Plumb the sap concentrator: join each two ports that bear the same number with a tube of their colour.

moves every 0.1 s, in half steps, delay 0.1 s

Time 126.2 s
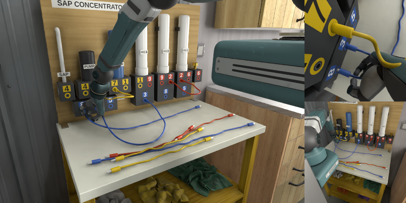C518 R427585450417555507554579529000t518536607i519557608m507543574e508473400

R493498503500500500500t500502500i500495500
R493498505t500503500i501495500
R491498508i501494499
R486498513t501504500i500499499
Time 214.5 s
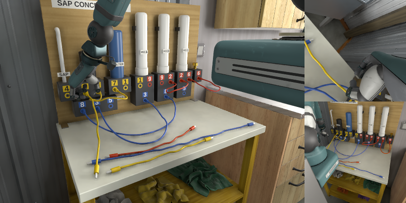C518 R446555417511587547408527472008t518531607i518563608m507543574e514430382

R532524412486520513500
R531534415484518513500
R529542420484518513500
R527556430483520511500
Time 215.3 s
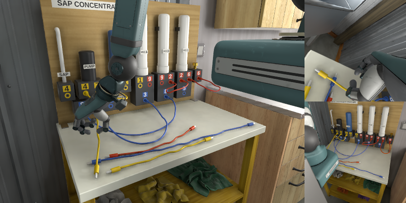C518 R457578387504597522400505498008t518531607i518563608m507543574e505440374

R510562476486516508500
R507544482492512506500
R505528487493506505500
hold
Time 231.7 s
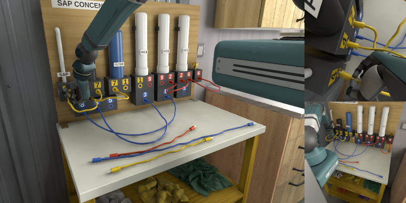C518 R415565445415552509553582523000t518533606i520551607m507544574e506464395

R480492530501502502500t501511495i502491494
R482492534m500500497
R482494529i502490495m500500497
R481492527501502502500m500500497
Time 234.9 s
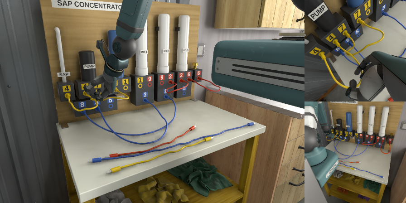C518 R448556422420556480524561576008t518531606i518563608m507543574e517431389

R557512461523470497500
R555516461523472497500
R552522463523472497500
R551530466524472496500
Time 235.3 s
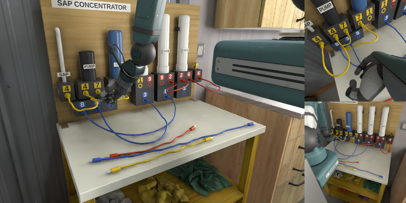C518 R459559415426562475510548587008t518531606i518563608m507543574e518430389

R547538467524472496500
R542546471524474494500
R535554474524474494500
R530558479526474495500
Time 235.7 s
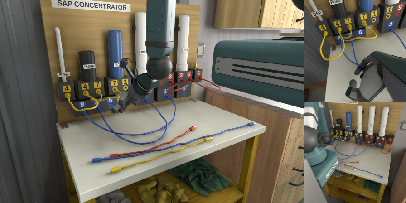C518 R469569409433569472493531595008t518531606i518563608m507543574e514438392

R525562483526474495500
R522564484526474494500
R520564485526474494500
R519558488524478496500
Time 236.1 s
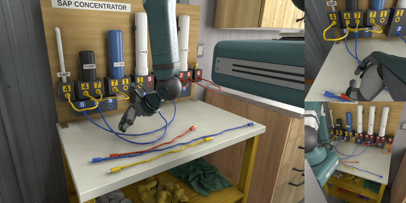C518 R475584405443578475472510596008t518531606i518563608m507543574e509453395

R516550491522482495500
R512538493516486497500
R508526494510490498500
R505514496506494498500
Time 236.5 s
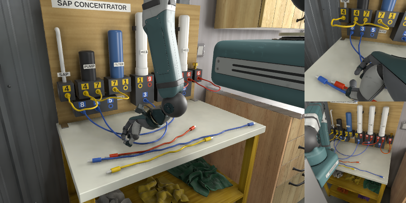C518 R477592404446582478464501593008t518531606i518563608m507543574e507463396

hold
hold
hold
R490506498500498500500
R479512492500494500500
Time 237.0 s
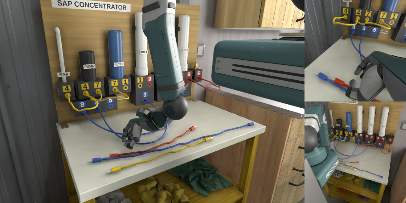C518 R476593403447582478462500593008t518531606i518563608m507543574e507464396

R470518486502492499500
R466520486502492499500
R471524488499494498500
R479526492499496498500
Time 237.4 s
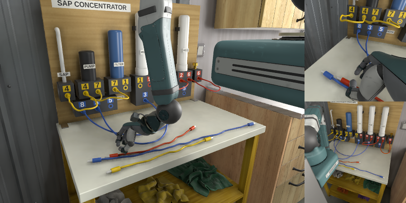C518 R470597401449583476457500590008t518531606i518563608m507543574e504468392

R487520495500496500500
R491514499
R492506508500500500500
R491502515500502500500
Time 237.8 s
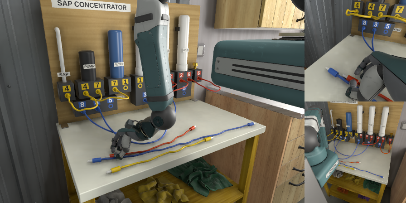C518 R468601400450583475456500590008t518531606i518563608m507543574e503471392

R493502518
R493504518500502500500
R491504519500502500500
R492504521500504500500
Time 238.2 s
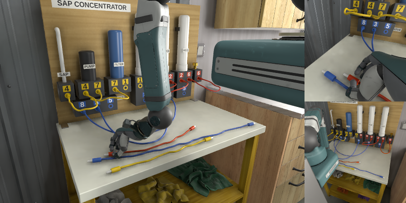C518 R466601404450583476457500591008t518531606i518563608m507543574e504471393

R493506520
R493508518500502500500
hold
R498502505t499501500
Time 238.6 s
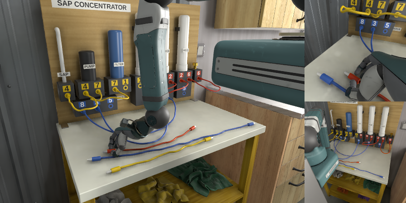C518 R464602407449583477459500591009t519530606i518563608m507543574e505472394

Rt498501500
hold
Ri500495500
Rt499501500
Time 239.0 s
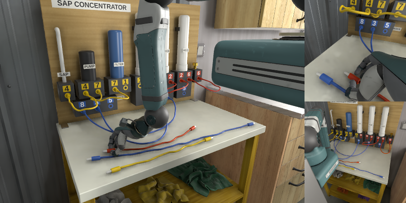C518 R464602408449583477459500591008t519530607i518563608m507543574e505472394

Ri501495500
Ri501495500
Ri501495500
Ri501495500
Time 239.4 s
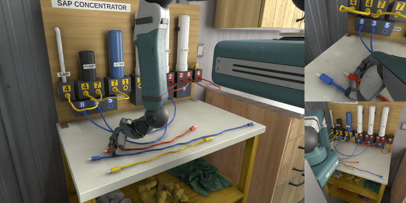C518 R464602408449583477459500591005t519530607i519557608m507543574e505472394

R500500500t499505498i500497498
R501486502500500500500t500512495i502491494m500500497
R502466504498502501500t501518491i503486490
R502444506494508500500t501518490i503484489m500500497
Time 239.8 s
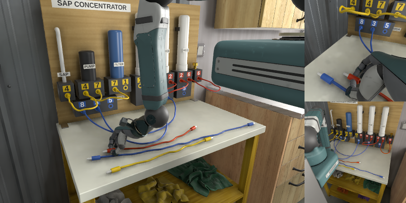C518 R464600408449583477460501592002t518533606i520556608m507543573e505469395

R503428507487512501500i502483489m500500497
R505414511485516500500m500500497
R508406514482518499500m500500497
R513406521480522498500m500500497
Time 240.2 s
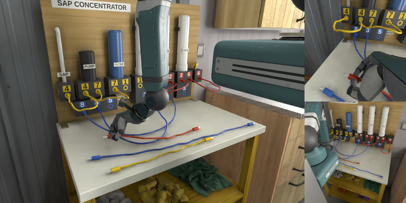C518 R465584410447581475469509595001t517534606i519556609m507543569e510450394

R520412531480524500500
R526426546482528499500m500500497
R532442556482530499500
R538456564485532500500m500500497
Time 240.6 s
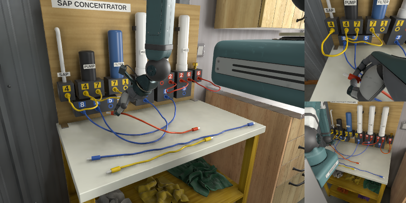C518 R469566418442577474488523597001t517534606i519556609m507543566e520433395

R541468567485532500500
R542478569485532500500
R543484571487532501500m500501499
R544488573487532501500
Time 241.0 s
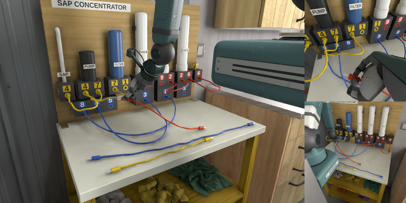C518 R478559434435574481513535593001t517534606i519556609m507544563e528427400

R546492574486532502500
R546496574486534502500
R546500574486534502500
R547502576487532501500
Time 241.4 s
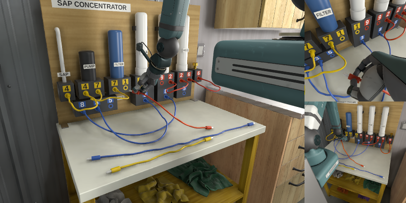C518 R486558448431572489532544584002t517534606i519556609m507544563e535426405

R547502576487532501500
R548502577488534503500
R546502578488534503500
R545502581488532503500
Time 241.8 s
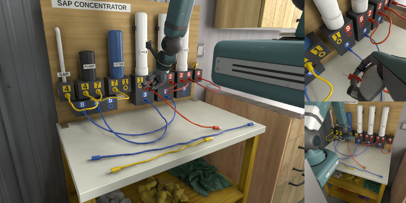C518 R496558466428569501552553567002t517534606i519556609m507544563e541429412

R544504583486532504500
R540510585486532504500
R532514586486532504500
R515522576488524503500
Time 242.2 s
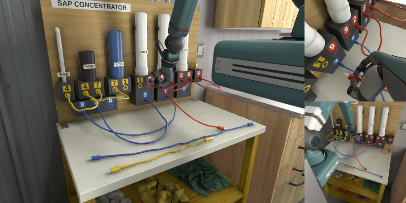C518 R503560482428569510563560549002t517534606i519556609m507544563e546435419

R497526560492516501500
R490522539494510502500
R493516525496508502500
R497508512
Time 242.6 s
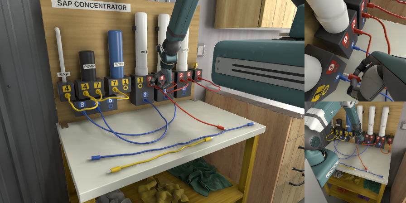C518 R502565494428568514568563537002t517534606i519556609m507544563e545443423

hold
hold
hold
hold
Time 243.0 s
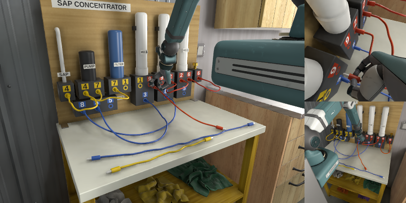C518 R502565495428568515568564537002t517534606i519556609m507544563e545444423

R500498504
R498498510
R497498512
R497498512
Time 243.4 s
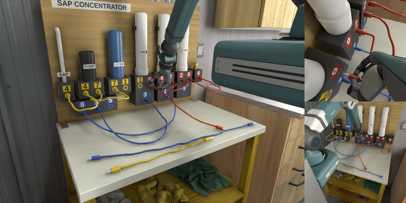C518 R502565497428568515568563537002t517534606i519556609m507544563e545444424

R496498510
R494498511
R494498511
R494500511
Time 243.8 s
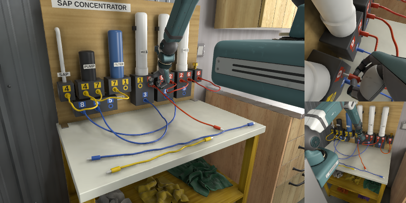C518 R501565499428568514568564537002t517534606i519556609m507544563e544446424

R496496510
R498494510
R498496510
R495500509
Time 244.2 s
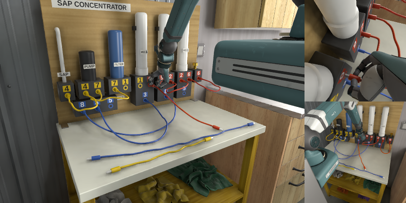C518 R500565500429569514568564536001t516534606i519557609m507544563e544447424

R491500508t505516491i504482488m500501500
R490498507
R492496508
hold
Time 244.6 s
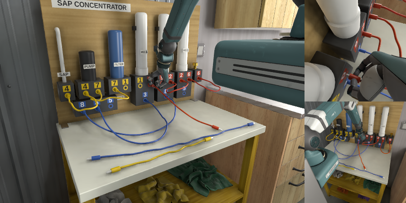C518 R499565500428568514568564536002t517534606i518556609m507545563e544447424

R498498505
hold
hold
hold
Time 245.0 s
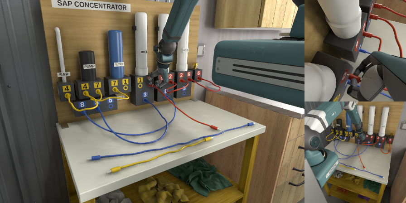C518 R500565500428568514568564536002t517534606i518556609m507545563e544447425

R498502501t502512493i503486491
R498504496t501504498i501495497
R505504487t500499500i500501500
R511502476t500496501i500503500
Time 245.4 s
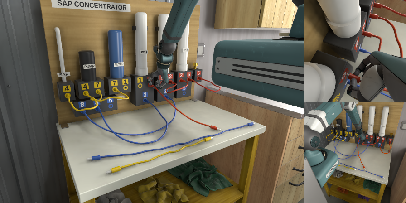C518 R500565499428568515568564537003t518533607i518558609m507545563e544447424

R517502469t499495500i499505500
R517500469t499495501
R512500482t499499499i499505499m500499502
R504500494t500502499i500502499m500499505
